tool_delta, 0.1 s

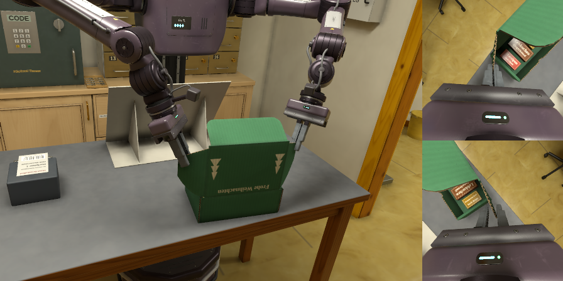R -28 398 692, 44 89 -10, -21 0 -98, 17. L 267 400 811, -25 89 -38, -83 1 55, 2. Base. Camera 593, 4 44 90, 100 -8 0

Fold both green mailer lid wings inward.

R504480503484500532496 L504520502516500468499 B500500500
